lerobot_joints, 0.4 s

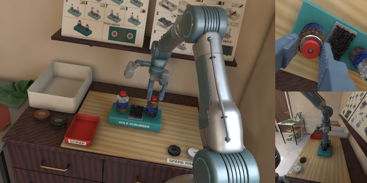R joints -13 41 90 3 48 6, 623 146 172, 0 5 -100, -8 100 5, 37. Torso joints 329. Camera -409 270 855, 84 -5 -54, 1 -99 11
{"j1.pos": -12.8, "j2.pos": 40.6, "j3.pos": 90.3, "j4.pos": 3.4, "j5.pos": 48.4, "j6.pos": 6.0, "grip.pos": 41, "t1.pos": 329.5}

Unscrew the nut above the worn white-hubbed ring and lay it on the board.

{"j1.pos": -12.4, "j2.pos": 40.5, "j3.pos": 90.6, "j4.pos": 2.9, "j5.pos": 46.4, "j6.pos": 41.0, "grip.pos": 0, "t1.pos": 329.5}
